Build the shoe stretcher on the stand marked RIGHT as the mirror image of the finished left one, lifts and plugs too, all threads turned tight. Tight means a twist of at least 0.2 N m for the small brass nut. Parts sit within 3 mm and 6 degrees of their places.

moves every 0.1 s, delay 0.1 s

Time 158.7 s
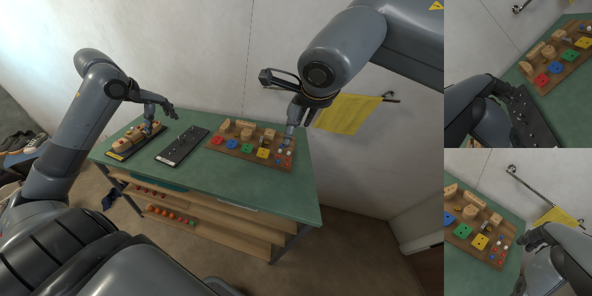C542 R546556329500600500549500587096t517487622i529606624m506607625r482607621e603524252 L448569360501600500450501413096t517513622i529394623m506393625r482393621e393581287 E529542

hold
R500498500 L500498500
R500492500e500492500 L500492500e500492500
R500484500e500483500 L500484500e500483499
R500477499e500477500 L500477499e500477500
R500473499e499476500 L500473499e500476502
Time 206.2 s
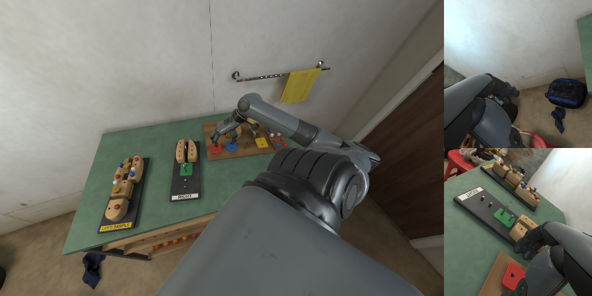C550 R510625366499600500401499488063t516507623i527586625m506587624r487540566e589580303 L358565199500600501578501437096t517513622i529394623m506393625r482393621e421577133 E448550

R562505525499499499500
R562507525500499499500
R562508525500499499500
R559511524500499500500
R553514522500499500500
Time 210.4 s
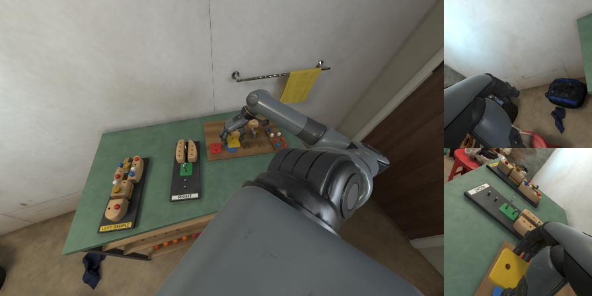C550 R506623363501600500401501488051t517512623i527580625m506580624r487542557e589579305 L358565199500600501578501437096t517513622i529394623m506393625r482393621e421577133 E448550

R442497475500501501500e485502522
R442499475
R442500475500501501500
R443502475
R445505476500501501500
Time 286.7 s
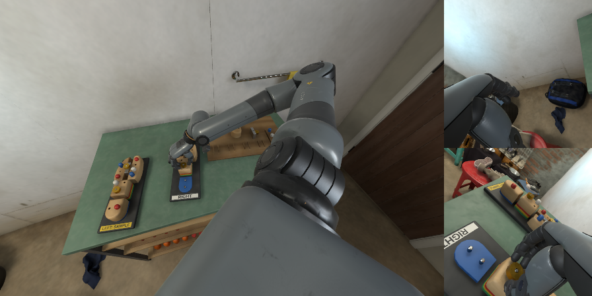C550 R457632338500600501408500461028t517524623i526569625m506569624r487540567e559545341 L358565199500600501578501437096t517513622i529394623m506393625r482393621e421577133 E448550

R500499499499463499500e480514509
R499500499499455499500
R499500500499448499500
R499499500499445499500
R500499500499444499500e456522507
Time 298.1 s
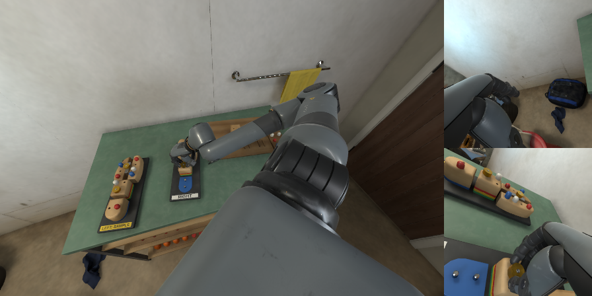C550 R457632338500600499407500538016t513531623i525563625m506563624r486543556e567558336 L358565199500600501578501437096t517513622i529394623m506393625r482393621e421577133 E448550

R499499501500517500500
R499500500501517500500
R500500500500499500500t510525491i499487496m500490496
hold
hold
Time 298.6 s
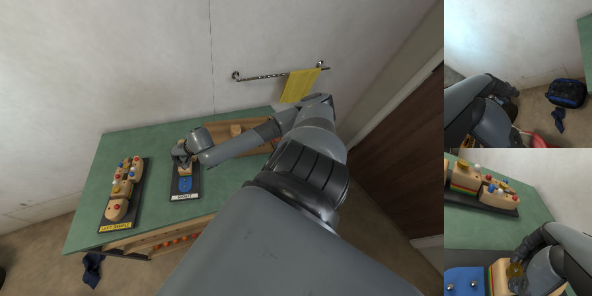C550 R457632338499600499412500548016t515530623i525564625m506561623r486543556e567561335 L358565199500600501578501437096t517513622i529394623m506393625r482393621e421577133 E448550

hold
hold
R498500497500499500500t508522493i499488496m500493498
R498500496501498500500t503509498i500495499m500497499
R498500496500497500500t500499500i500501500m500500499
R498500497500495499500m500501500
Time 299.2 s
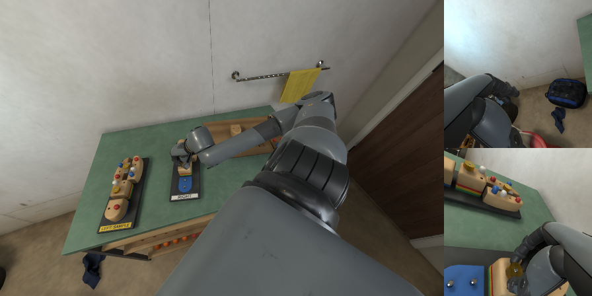C550 R457632338499600499411500546018t514529623i525564625m506562624r486543556e567561335 L358565199500600501578501437096t517513622i529394623m506393625r482393621e421577133 E448550

R499500497500486499500t501499500i500502500m500501500
R500500497500475500500t501499500i500503500m500502500
R500500499499469500500t501497500i501505500m500504500r500500501
R500500501499467500500t502497500m500505500r500499505
R500500501500468500500m500505500r500497506
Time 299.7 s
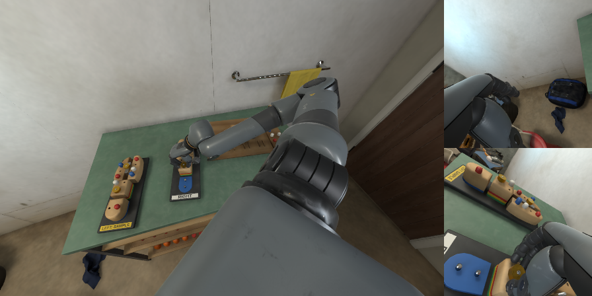C550 R457632337500600499400500503027t515525623i526569625m506567624r487542558e564550338 L358565199500600501578501437096t517513622i529394623m506393625r482393621e421577133 E448550

R501500501500469500500m500502501r500498507
R501499501500468500500t501500500r500499505
R500499500499473500500r500500504
R500499499499486500500
hold
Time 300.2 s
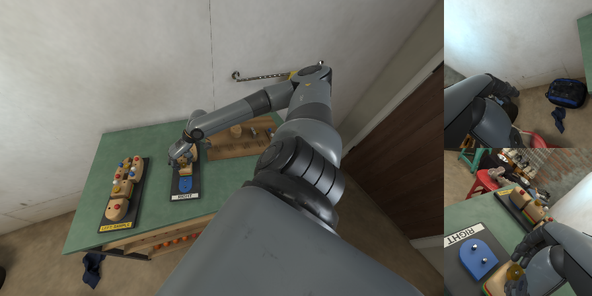C550 R457632337499600500409499458029t517524624i526570625m506569625r487540566e559547341 L358565199500600501578501437096t517513622i529394623m506393625r482393621e421577133 E448550

hold
R500500500500500499500
hold
hold
Rt500505500i499494500m500494500
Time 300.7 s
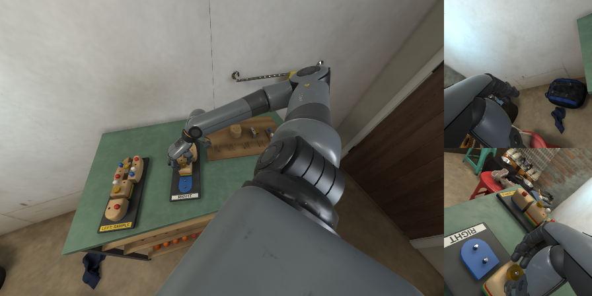C550 R457632337500600500410500457029t517524623i526570625m506569625r487540566e559547342 L358565199500600501578501437096t517513622i529394623m506393625r482393621e421577133 E448550

hold
Rt500502500i499494500m500494500
R500500499t500499500i499494500m500494500
Ri499494500m500494500
Rt501501500i500498500m500499500
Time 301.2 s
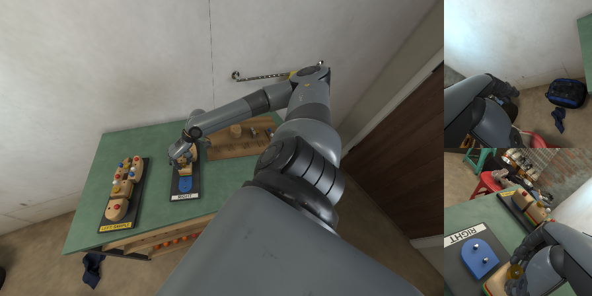C550 R457631337500600500410500457021t516524624i525561625m506561625r487540566e559547342 L358565199500600501578501437096t517513622i529394623m506393625r482393621e421577133 E448550

Rt502514497i500495498m500496497r500500499
Rt503526492i499490496m500491495r500500497
Rt504534487i499485494m500486493
Rt503526491i499487495m500488495r500500497
Rt502522493i499489496m500490495r500500497
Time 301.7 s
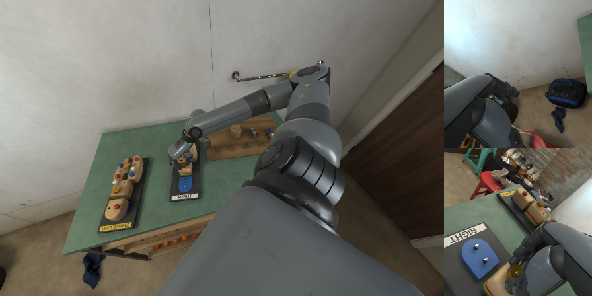C550 R457632337500600500410500457016t517528623i525561625m506561624r487540563e559547341 L358565199500600501578501437096t517513622i529394623m506393625r482393621e421577133 E448550

Rt502525491i499488495m500488494
R500500500500501500500t503528490i499486495m500487494r500500497
R501500501500505501500t503531488i499485494m500486493r500500497
R501500502500510501500t503528490i499486495m500487494
R501500502500514500500t502525492i499488496m500488495r500501498
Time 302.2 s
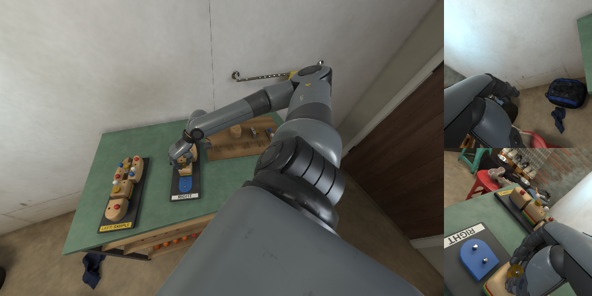C550 R457632337499600499407499464016t516528623i525561625m506561624r487540559e560546341 L358565199500600501578501437096t517513622i529394623m506393625r482393621e421577133 E448550

R501500502500517500500t503527490i499486495m500486494
R501500502500518500500t504530488i499485494m500484492r500501499
R500500502500518500500r500501499e506500497
R500500502501518500500r500501499
R500500503501516500500i499487495m500482492r500501499
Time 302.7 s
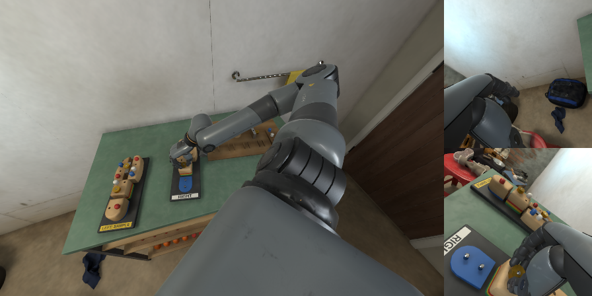C550 R457632337500600499400500495015t513529623i525558624m506563625r487542557e563546340 L358565200500600501578501437096t517513622i529394623m506393625r482393621e421577133 E448550

R500500503500511500500
R501500504500508500500
R501500504500507500500t509529489m500481491
R501500504501507500500
R501500503501507500500
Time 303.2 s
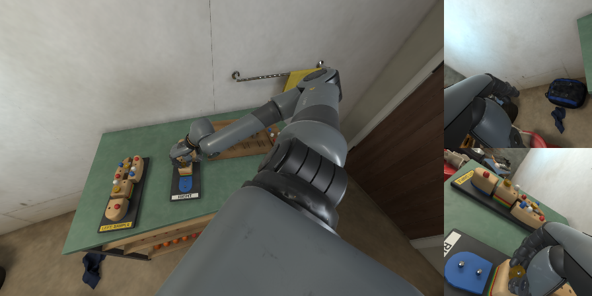C550 R457632337499600499400499509015t513529623i524558624m506563625r486542557e565549339 L358565200500600501578501437096t517513622i529394623m506393625r482393621e421577133 E448550

R501500503500507499500
R501500503500507499500
R501500504500507500500
R501500503501507500500t509529488i499489495
R502500503501507500500
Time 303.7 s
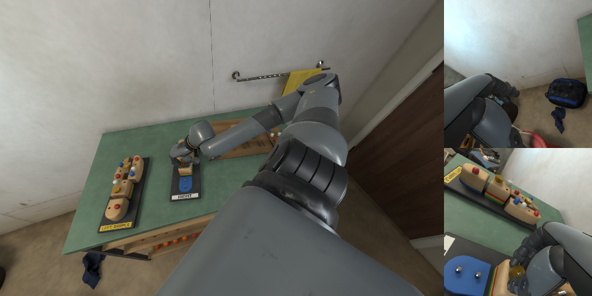C550 R457632337499600499402499520015t514529623i524558624m506563625r486542557e565551338 L358565200500600501578501437096t517513622i529394623m506393625r482393621e421577133 E448550

R502500503500507499500
R501500503500507499500
R501500503500507500500
R502500503500507500500
R502500503500507499500
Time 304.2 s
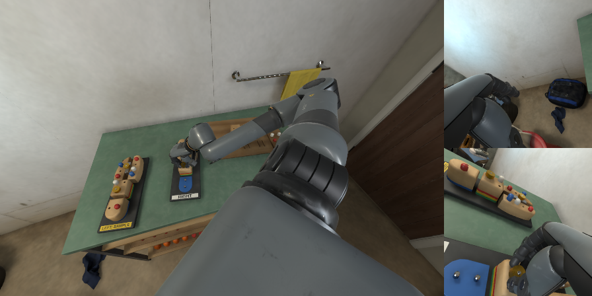C550 R457632337499600499405499530015t515530623i525558624m506564625r486542557e566554338 L358565199500600501578501437096t517513622i529394623m506393625r482393621e421577133 E448550

R500500501500499500500t509529489i499489496m500480490
hold
R501500501
hold
hold
Rt505522493i499492497m500485493
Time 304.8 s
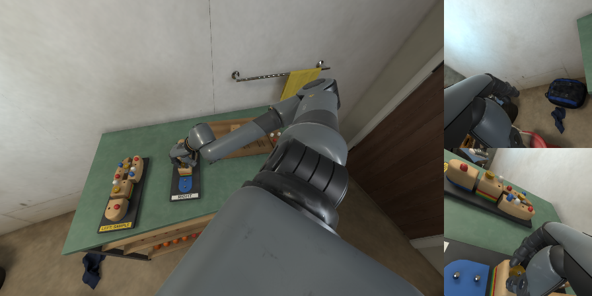C550 R457632337499600499404499529015t516529623i525558624m506563625r486542557e566553338 L358565199500600501578501437096t517513622i529394623m506393625r482393621e421577133 E448550

Rt502508498i500497499m500494498
Rt500499500i500501500m500501500
Ri500501500m500501500
Rt501499500i500502500m500501500
Rt501498500i500502500m500502500
Rt501495500i501507500m500505499r500499502
Rt500494500i501511500m500506499r500499505
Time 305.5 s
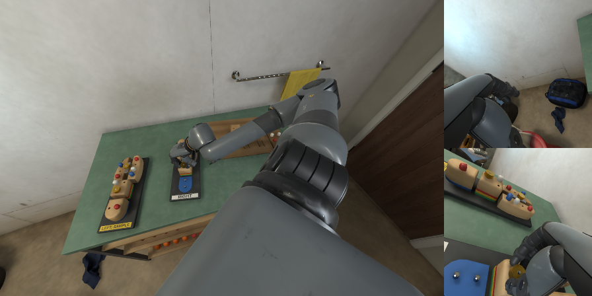C550 R457632337499600499404499529021t517526623i525562624m506567625r486542557e566553337 L358565199500600501578501437096t517513622i529394623m506393625r482393621e421577133 E448550

Rt500497500i501510500m500504499r500499505
Ri500505500m500501500r500499506
R500498499r500499505
R500493500i500499500r500499504
R500487500
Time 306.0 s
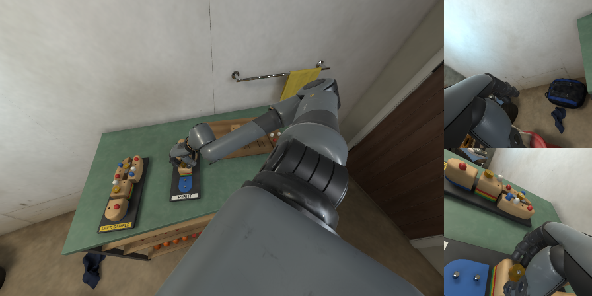C550 R457631337499600499404499530033t517522623i526572624m506571625r487540565e566552337 L358565199500600501578501437096t517513622i529394623m506393625r482393621e421577133 E448550

R500483500r500500501
R500484500r500500501
R500491500
hold
hold
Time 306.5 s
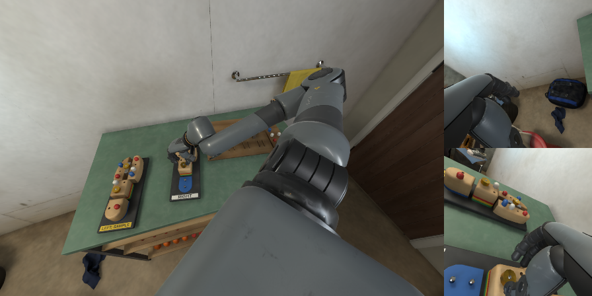C550 R457625337499600499404499530032t517522623i526571624m506571625r487540567e566547337 L358565199500600501578501437096t517513622i529394623m506393625r482393621e421577133 E448550

R500500500
Rt500496501i500505502m500496498
Rt500486502i502516503m500484487
Rt500474501i502525501m500475470
Rt500470498i502525498m500478461
Rt501478497i502519497m500489469
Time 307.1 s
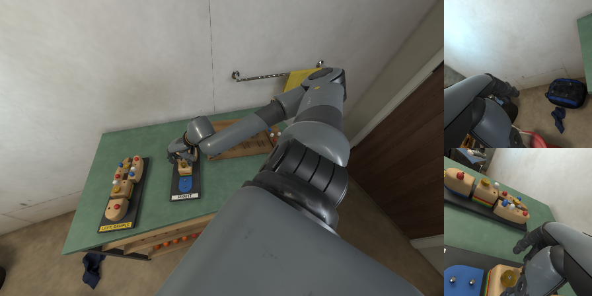C550 R457625337499600499404499530056t516499625i528595626m506546595r487540567e566547337 L358565199500600501578501437096t517513622i529394623m506393625r482393621e421577133 E448550

Rm500498481
Rm500500491
Rm500500495
R502499501t499502500i499493501
R510494507500503500500t500507501i499488501
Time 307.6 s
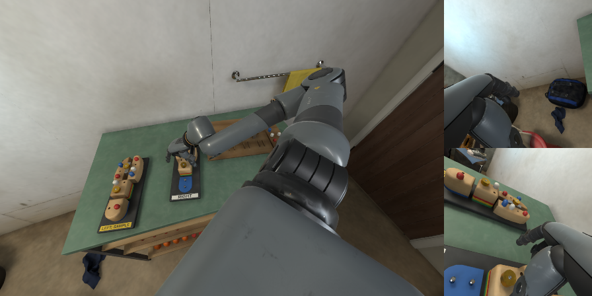C550 R457625337499600499404499529069t517488622i529603624m506544575r487540567e566546337 L358565199500600501578501437096t517513622i529394623m506393625r482393621e421577133 E448550

R521490516500507500500t500512502i499485501
R534489527500511500500t500515501i499488500
R545492534500515500500t500506501i500497501
R552495537500518500500t500514500i499488500m500500498r500500498
R555498538499520500500t500502500i500498500m500500501r500501500
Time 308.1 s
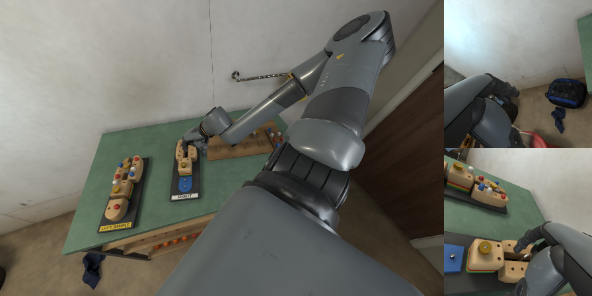C550 R476620351499600500413499550045t517504624i527587626m506544574r487540566e566515328 L358565199500600501578501437096t517513622i529394623m506393625r482393621e421577133 E448550

R557499541499523500500t500502499m500500501r500500501
R557501541499524500500t499499499m500500501r500500501
R557502541500524500500
R556504540500525499500t500501500
R555506540500525499500
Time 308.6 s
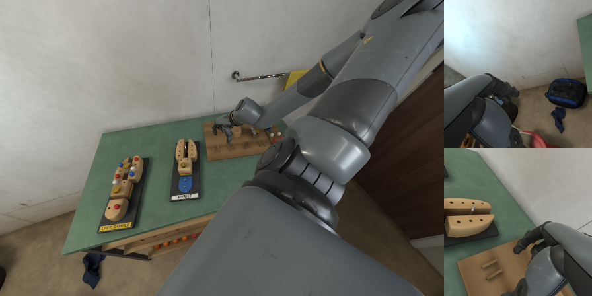C550 R506621373498600499443500582042t517507623i527586625m506544575r487540567e572509318 L358564199500600501578501437096t517513622i529394623m506393625r482393621e421577133 E448550

R555507540500524499500
R554509540500523499500
R555512539500522499500
R552517537501519499500
R547521534501516499500
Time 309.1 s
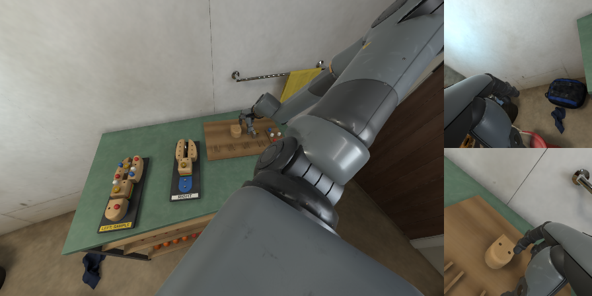C550 R536627393499600499481501598041t517507623i527586625m506544575r487540567e574513319 L358565199500600501578501437096t517513622i529394623m506393625r482393621e421577133 E448550

R532524524500512500500
R519523515500508500500
R507514506
R502505501501501499500
hold
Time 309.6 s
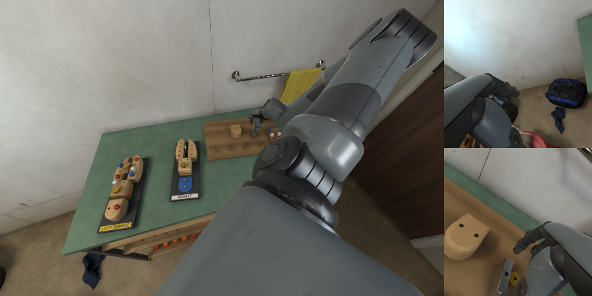C550 R546636401499600499494501600041t517507623i527586625m506544575r487540567e574520324 L358565199500600501578501437096t517513622i529394623m506393625r482393621e421577133 E448550

hold
R499507500
R499515500
R499516499
R499512499
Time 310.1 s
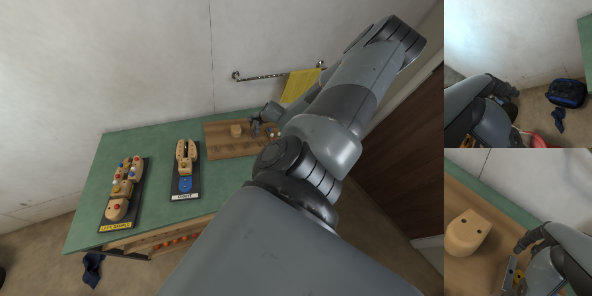C550 R545640400499600500494500600041t517507623i527586625m506544575r487540567e573523326 L358565199500600501578501437096t517513622i529394623m506393625r482393621e421577133 E448550

R500506500
hold
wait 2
Rt500504500i500496500
hold
Ri500496500
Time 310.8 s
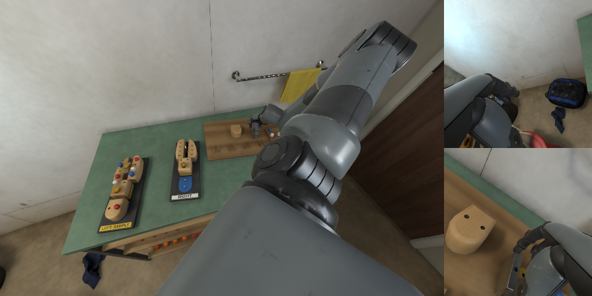C550 R545642401499600500494500600039t517509623i527584625m506544575r487540567e573524327 L358565199500600501578501437096t517513622i529394623m506393625r482393621e421577133 E448550

Rt500503500i500495500
Rt500503500
Ri500499500
Rt500504500i499494499m500500499r500500499
Rt500511499i499487498m500500497r500500497
Rt501517498i499482497
Rt502518498m500500497r500500497
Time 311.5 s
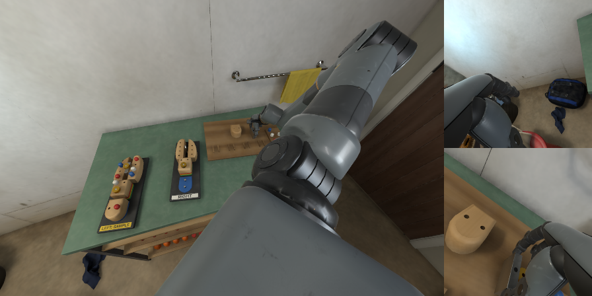C550 R545642401499600500494500600033t516512623i526579625m506544573r487540565e573524327 L358565199500600501578501437096t517513622i529394623m506393625r482393621e421577133 E448550

R500494499t503520498i499481497m500500497r500500497
R499484499m500500497r500500497
R490473497m500500497r500500497
R475465491500501500500m500500497r500500497
R460466485500502500500
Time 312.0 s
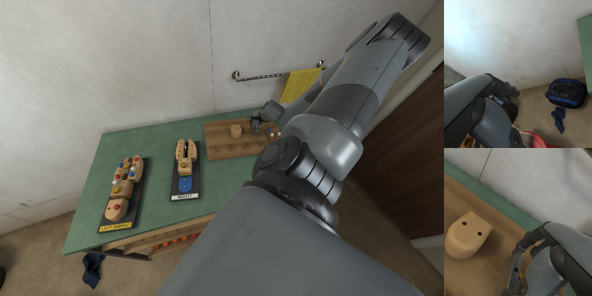C550 R542634400499600500494500600032t516513624i526579625m506544569r487540560e573517323 L358564199500600501578501437096t517513622i529394623m506393625r482393621e421577133 E448550

R449472480m500500497r500501498
R442480478500502499500
R440485477m500500497r500501498
R440490477500502500500
R440491478500502500500
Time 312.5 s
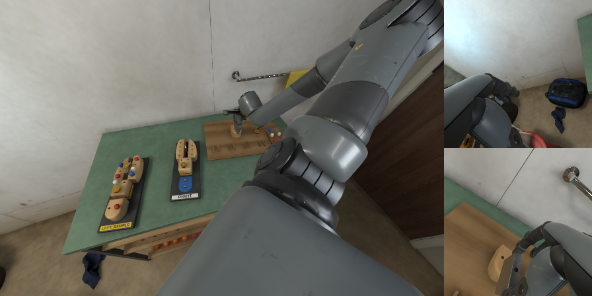C550 R514621389500600500497500600032t516513624i526579625m506544565r487541557e571516324 L358565199500600501578501437096t517513622i529394623m506393625r482393621e421577133 E448550

R439493477500503500500t504519497m500501499r500501499
R439496477
R439498477500502500500
R439500478500502500500
R440502478500502500500e464549527
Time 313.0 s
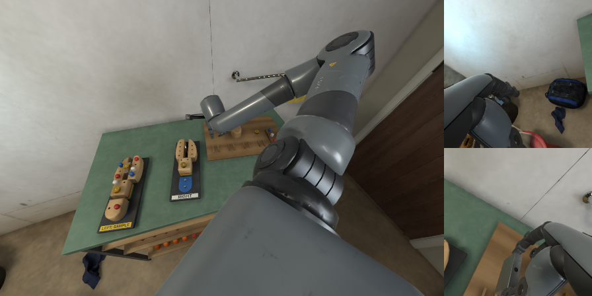C550 R481619377500600499502501600033t516513624i526579625m506545563r486542556e562536339 L358565199500600501578501437096t517513622i529394623m506393625r482393621e421577133 E448550

R442505478500502500500e458545523 Le500501500
R451507481
R465510486
R480509492
R493504497500500501500
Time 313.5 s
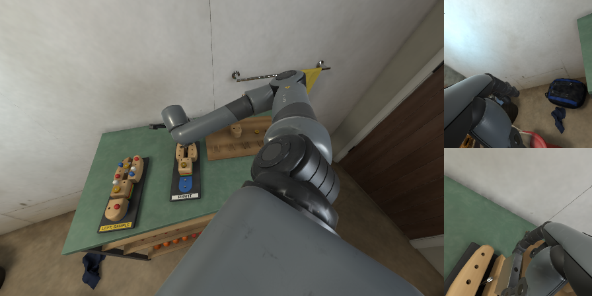C550 R456623368500600499504501600033t517513624i526579625m506545563r486542556e544554347 L358565199500600501578501437096t517513622i529394623m506393625r482393621e421577133 E448550

hold
hold
hold
R500501500500501500500
R500503500500502499500
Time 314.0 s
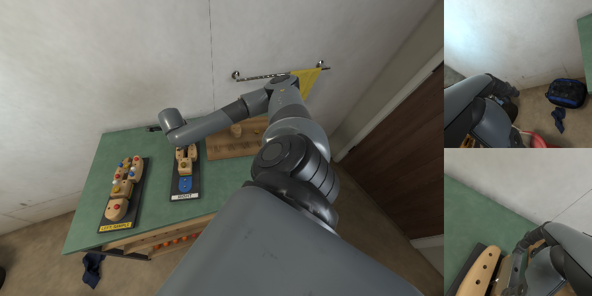C550 R455623367499600499504501600033t516513624i526579625m506545563r486542556e544555347 L358564199500600501578501437096t517513622i529394623m506393625r482393621e421577133 E448550

R500505500
R500505500
R501505500
R501505500
R501506500
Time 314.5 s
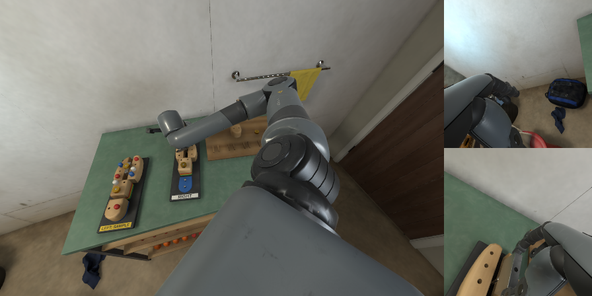C550 R455626367500600499506501600033t516513624i526579625m506545563r486542556e543556347 L358564199500600501578501437096t517513622i529394623m506393625r482393621e421577133 E448550

R500506500
R500505500
R500505500
R500505500
R500505500
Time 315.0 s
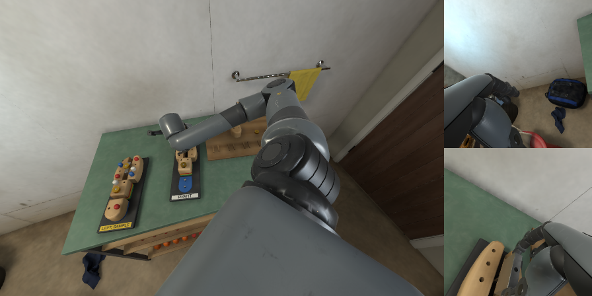C550 R455629367500600499506501600033t516513624i526579625m506545563r486542556e543558346 L358564199500600501578501437096t517513622i529394623m506393625r482393621e421577133 E448550

R500505500
R500505500
R500505500
R500505500
R500505499
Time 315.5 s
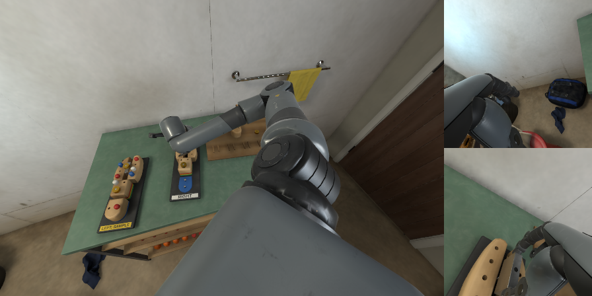C550 R455632368500600499506501600033t517513624i526579625m506545563r486542556e542560346 L358564199500600501578501437096t517513622i529394623m506393625r482393621e421577133 E448550

R500505499
R501505500
R501505500
R500505500
R500505500
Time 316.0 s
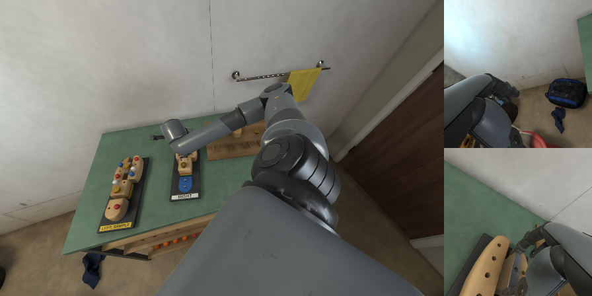C550 R455635367500600499506501600033t517513624i526579625m506545563r486542556e542561346 L358564199500600501578501437096t517513622i529394623m506393625r482393621e421577133 E448550

R500505500
R500505500
R500505500
R500505500
R500505500
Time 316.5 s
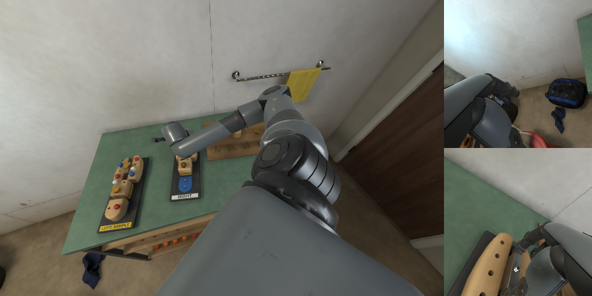C550 R455638367500600499506501600033t517513624i526579625m506545563r486542556e541563346 L358564199500600501578501437096t517513622i529394623m506393625r482393621e421577133 E448550

R500505500
R500504500e497498501
Re497497501
hold
hold
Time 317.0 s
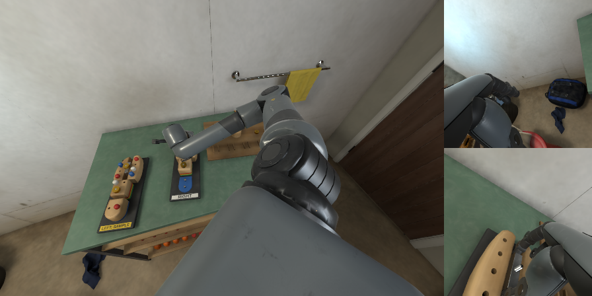C550 R455640368500600499506501600033t516513623i526579625m506545563r486542556e541563346 L358565199500600501578501437096t517513622i529394623m506393625r482393621e421577133 E448550

hold
Re502507498
R500500499e506521493
Re508531489
Re507534487
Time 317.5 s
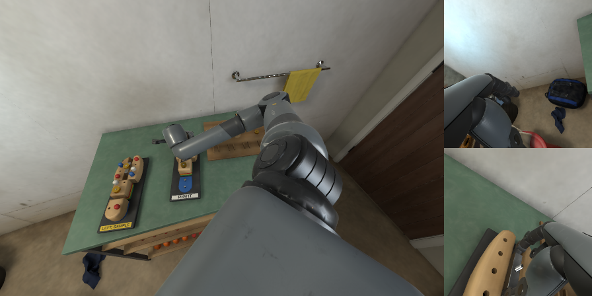C550 R455640367500600499506501600032t516513623i526579625m506545563r486542556e543570343 L358565199500600501578501437096t517513622i529394623m506393625r482393621e421577133 E448550

Re506535485
Re505537481
Re502537479
Re499537476
Re496537474
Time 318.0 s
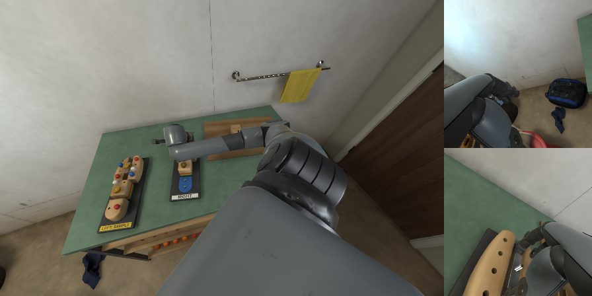C550 R455639367500600499506501600032t516513623i526579625m506545563r486542556e545589333 L358565199500600501578501437096t517513622i529394623m506393625r482393621e421577133 E448550

R499501499e494536472
Re491535470
Re490530470
R500501499
Re497506493
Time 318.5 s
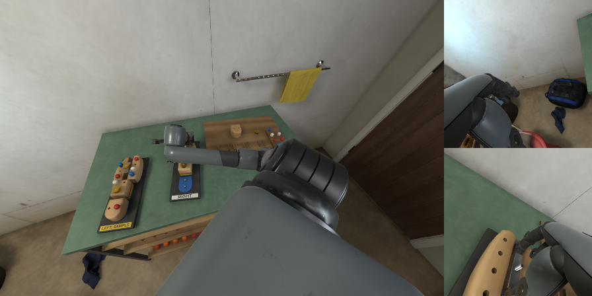C550 R455640368500600499506501600032t516513623i526579625m506545563r486542556e541605320 L358565199500600501578501437096t517513622i529394623m506393625r482393621e421577133 E448550

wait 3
Rt503511499i499488498
Rt501502500i500498500
Rt500499500i500501500
Rt500498500i500501500
Rt500498500i500501500
Rt500497500i500502500
Rt500494500i500505500m500499503r500499503
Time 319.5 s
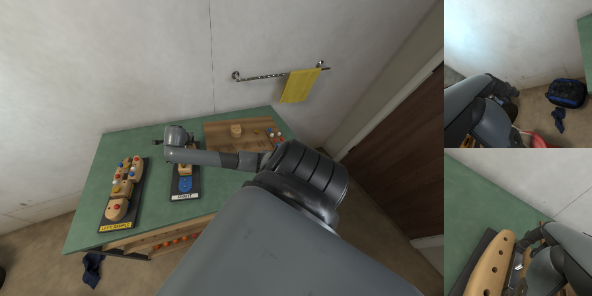C550 R455640367500600499506501600036t516511623i527582625m506545563r486542556e541605319 L358565199500600501578501437096t517513622i529394623m506393625r482393621e421577133 E448550

Rt501494500m500500506r500498506
Rt501495500i500502500m500500507r500498508
Rm500500506
R500496500m500500505r500500504
R500487500t502499500m500499504r500500503
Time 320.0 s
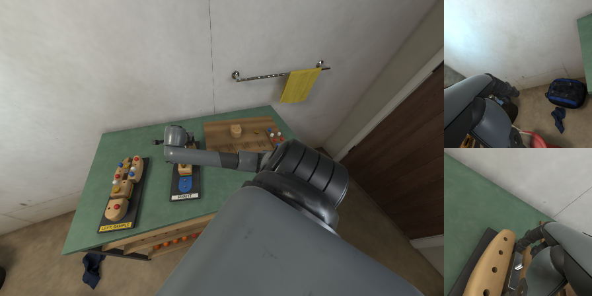C550 R455639367500600499506501600044t516505623i527586625m506544572r487540565e541605319 L358564199500600501578501437096t517513622i529394623m506393625r482393621e421577133 E448550

R500479500
R500477500t501501500
R500481500t500502500m500500501
R500489500t499502500
hold
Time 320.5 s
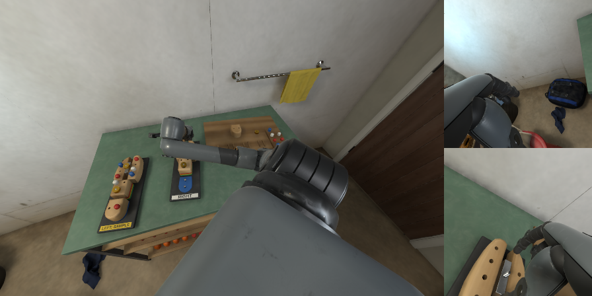C550 R455630367500600500506501600042t517506623i527586625m506544575r487540567e540604321 L358565199500600501578501437096t517513622i529394623m506393625r482393621e421577133 E448550

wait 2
Rt500499500i500502500m500500502
Rt500494501i501508501m500503517
Rt500487500i501515500m500522540
Rt500483499i501515499m500545544
Rt500487497i501511497m500554531
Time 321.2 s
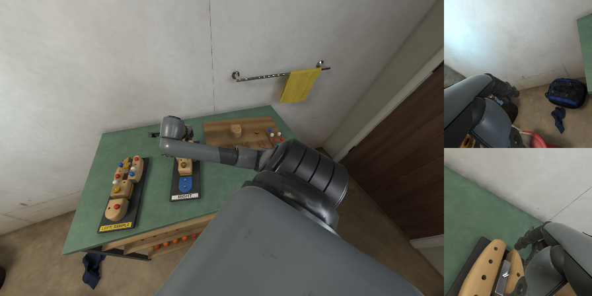C550 R455630367500600499506501600070t517495624i529601625m506562614r487540567e540604321 L358565199500600501578501437096t517513622i529394623m506393625r482393621e421577133 E448550

Rt500492498m500538512
Rm500524501
hold
hold
hold
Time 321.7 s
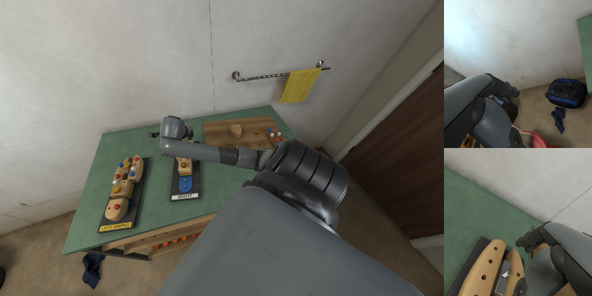C550 R455630367500600499506501600096t516487622i529602625m506607625r487540567e540604321 L358565199500600501578501437096t517513622i529394623m506393625r482393621e421577133 E448550

hold
R509494506500495500500t500509502i500501500m500498500
R520489512500488500500t500515502i499495500m500492500
R535489521500478500500t500517502i499490500m500488500
R547492527499469500500t500512500i499489499m500488500
R553494531499461500500t500504500i499491499m500488500
